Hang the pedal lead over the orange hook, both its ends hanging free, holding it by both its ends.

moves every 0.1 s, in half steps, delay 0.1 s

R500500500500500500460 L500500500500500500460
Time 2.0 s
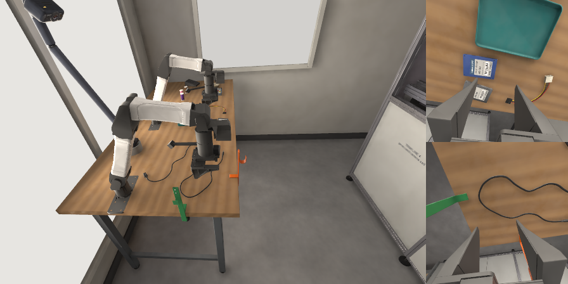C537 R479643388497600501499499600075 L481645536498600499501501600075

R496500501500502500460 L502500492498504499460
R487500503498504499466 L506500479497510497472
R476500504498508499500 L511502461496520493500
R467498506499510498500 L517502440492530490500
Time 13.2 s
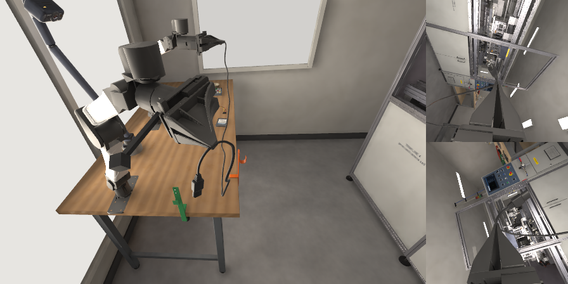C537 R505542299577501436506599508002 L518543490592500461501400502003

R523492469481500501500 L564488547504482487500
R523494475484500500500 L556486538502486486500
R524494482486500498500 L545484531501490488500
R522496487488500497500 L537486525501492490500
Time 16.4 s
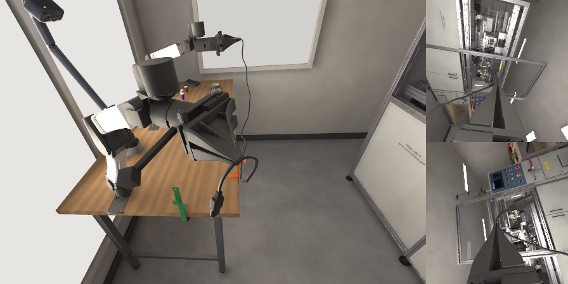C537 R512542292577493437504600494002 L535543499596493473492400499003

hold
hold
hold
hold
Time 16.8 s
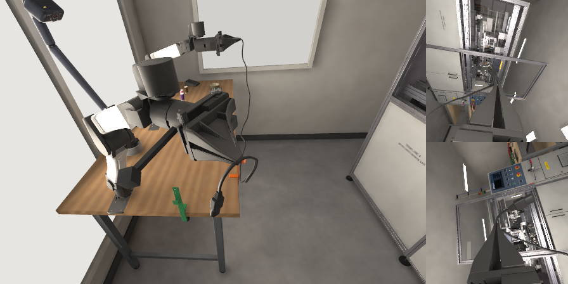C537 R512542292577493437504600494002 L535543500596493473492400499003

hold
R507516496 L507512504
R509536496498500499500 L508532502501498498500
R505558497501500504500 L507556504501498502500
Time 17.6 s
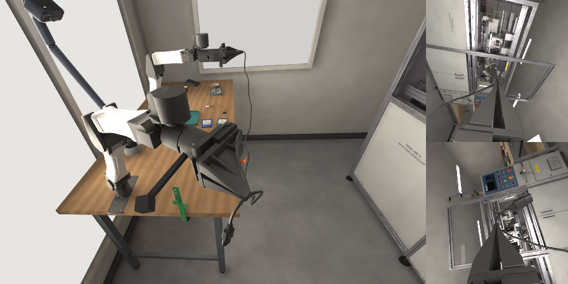C537 R514559291578500437498600498002 L538559498596498473497400497003

R485530510501500502500 L482532514500498500500
R491548510506500508500 L489550511501498504500
R503568513509498511500 L497570510501498511500
R523584521512494516500 L518586509502496515500
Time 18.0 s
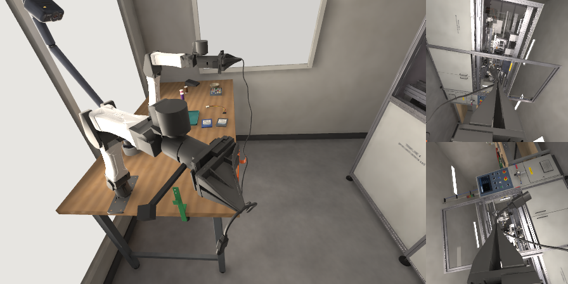C537 R513569292577506437493600501002 L536569499596503473501400495003

R547592534514490516500 L537592508503496518500
R571582551513484514500 L558600508501496519500
R587582559513482512500 L569612505500496521500
R599584569513480512500 L574614504500498523500
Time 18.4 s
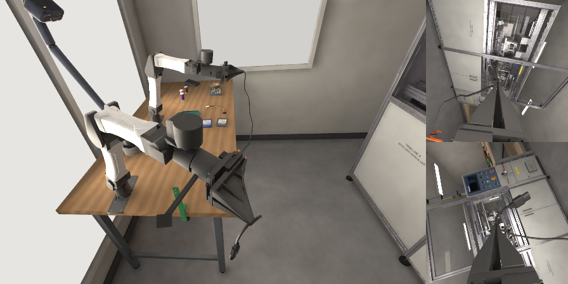C537 R522583298580518443484598508002 L543586500596515475513401493003

R600576573511478511500 L570608501498498522500
R598568579511478507500 L565602504496500522500
R592560581509478505500 L561598504497500520500
R588562587509478505500 L557602505497500520500
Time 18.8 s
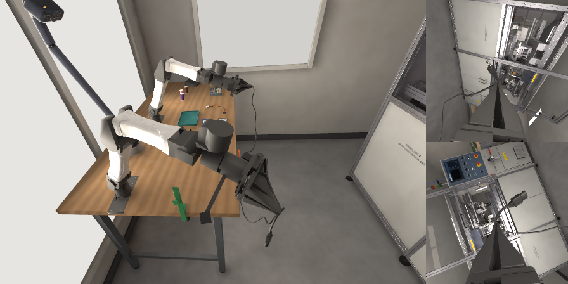C537 R539596311586527455477596512002 L554605499593527475527404494003

R583566589511478507500 L553608504497498520500
R574576593512480510500 L546608505494498521500
R566586593511480511500 L541606503494498521500
R555596592512482516500 L536602504495500519500
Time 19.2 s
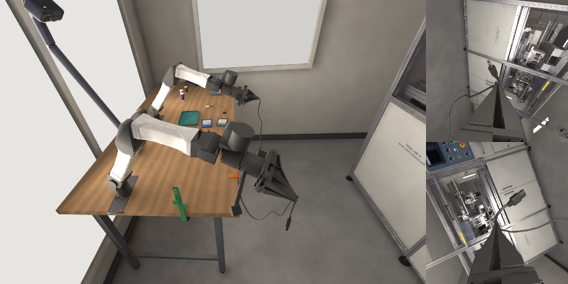C537 R551606325589532467471595515002 L562621499590536475536407495003

R548602588512482518500 L532600503495500517500
R541604586511484520500 L526600505493498517500
R533608582513484522500 L519600505494498515500
R526612578513486522500 L517600507496498515500
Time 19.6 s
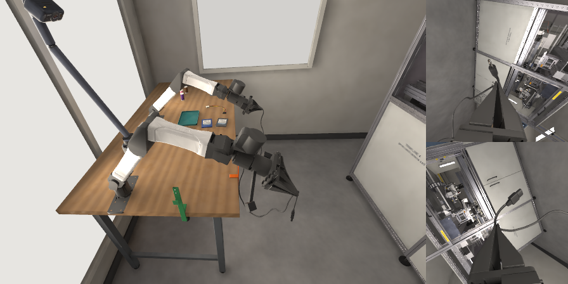C537 R560624340588543479460590517002 L568638499586544474545411498003

R519616576512486524500 L517598507496500515500
R511618572510488525500 L515592506496500515500
R507622571510488525500 L509590507496498515500
R502628567509490527500 L507590506495498517500
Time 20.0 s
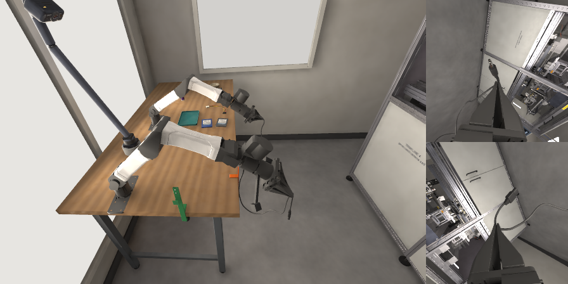C537 R563643353582556490446582519002 L570654500582551473553415500003

R496632565509490527500 L505592504497498518500
R494634559508492529500 L503592505497498518500
R491634554508494529500 L500590506499498518500
R488632544507494529500 L498586508499500518500
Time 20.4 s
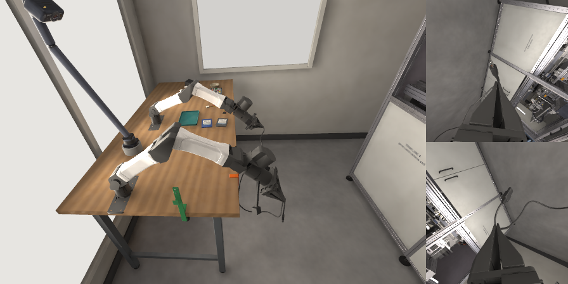C537 R563668365570571498430569520002 L571670500576559473561421502003

R479628538507494529500 L496580507499500518500
R477622529505496526500 L493576509499498518500
R477612523504498524500 L493570509500498516500
R479600517505498520500 L494562507500498515500
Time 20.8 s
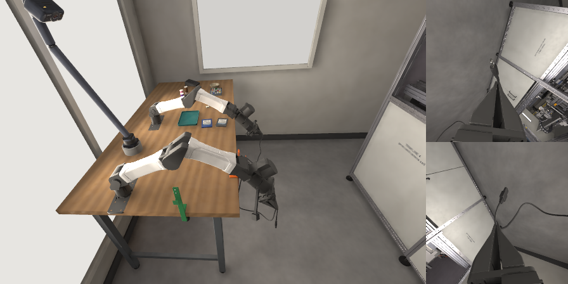C537 R560690371558582502420556520002 L570682500570566474569427501003

R479590515505498520500 L492556506500498515500
R482576514504498516500 L492550506501498513500
R485564510503500513500 L492544506501500511500
R487552509501500511500 L494538507499500510500
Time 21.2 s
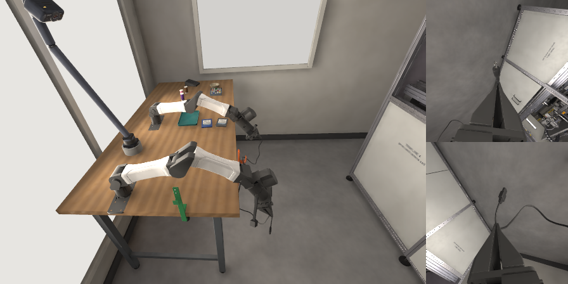C537 R556704372548588504414547520002 L570689500566571474573432501003

R491544510502500509500 L495532505500500508500
R495526509 L494526507500498506500
hold
hold
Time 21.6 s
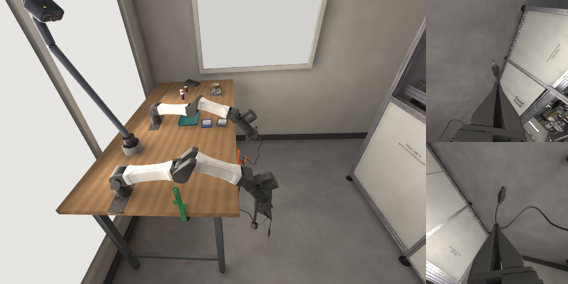C537 R554710373543590504411542520002 L569692500564572475575434500003

R505504505
hold
hold
R496514507502500501540 L494518507501498504540
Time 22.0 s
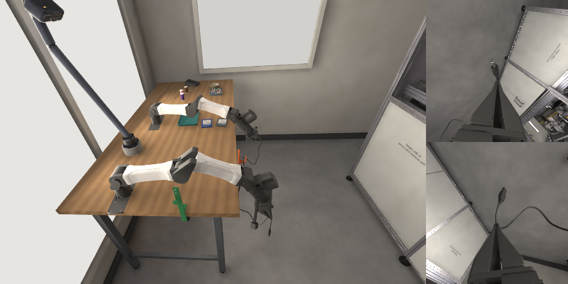C537 R556708373545589504412543520002 L569692500564572474575434501003

R490520508501500504540 L494518507501498504540
R484524506500500506538 L496516507499498504534
hold
R501498504502500501530 L496514505499500504530
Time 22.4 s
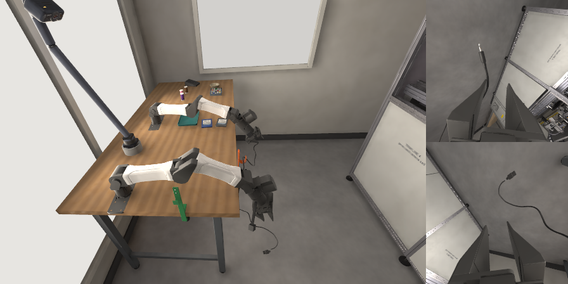C537 R555711373544590504412543520045 L569692500564573475575434501045

R507480496501502496500 L498504506499498502500
R521456483499504487500 L501490504500498500500
R522438467499506481500 L503470505499498498500
R521418446498510479500 L506446508497498495500
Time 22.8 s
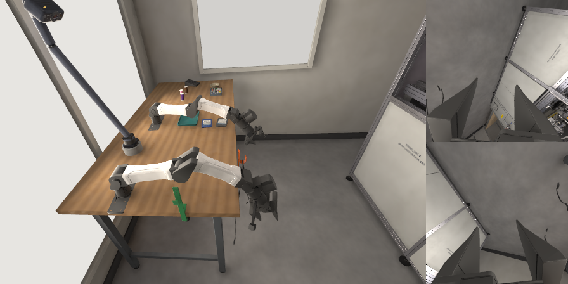C537 R557708371548588503414546521075 L569691500564573474575434501075

R524396430497512474500 L507416504498500491500
R530380423496514470500 L512390501496500484500
R528374421496512470500 L512378501497498482500
R525376424494512469500 L510378501495498482500
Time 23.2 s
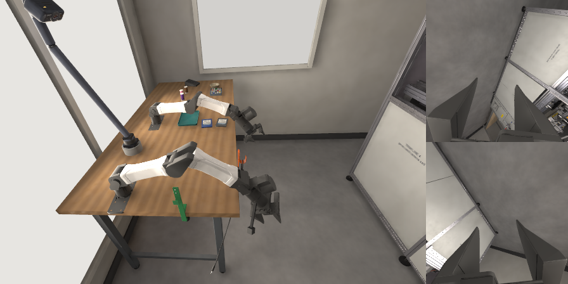C537 R561692360561579498424559525075 L568683500565572474574433501075

R519386431493510471500 L509390505497498482500
R512400441494510476500 L503408503497500487500
R513408452496508478500 L500430506499498489500
R514420464495506482500 L499446502498500491500
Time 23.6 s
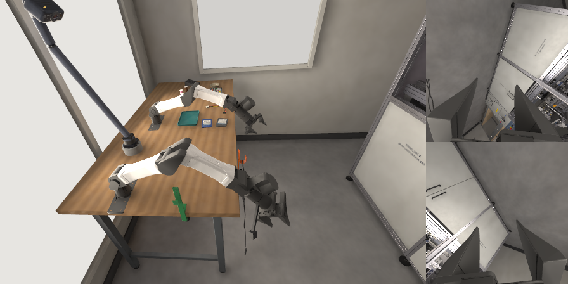C537 R563677348571570492435570528075 L569667500570566473569428502075

R511438476 L500462506
R511450484497502489500
hold
hold
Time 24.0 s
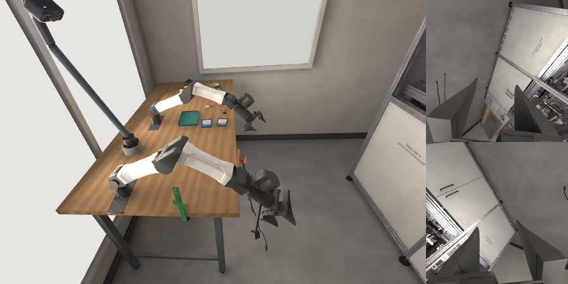C537 R563674346573568490436572528075 L568665500570566473569427502075

hold
hold
hold
hold
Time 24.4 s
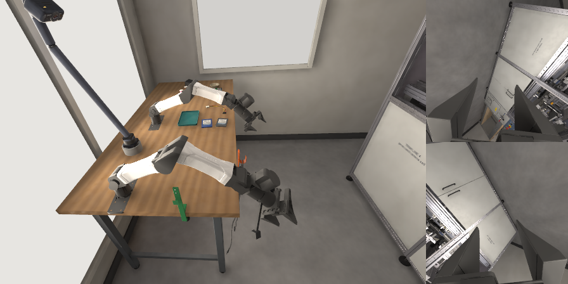C537 R563674346573568490436572528075 L568665500570566473569427502075

hold
hold
hold
hold
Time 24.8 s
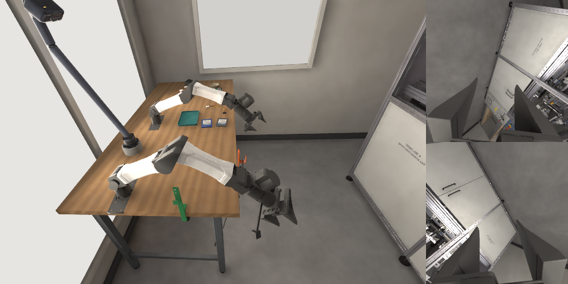C537 R563674346573568490436572528075 L568665500570566473569427502075

hold
hold
hold
hold
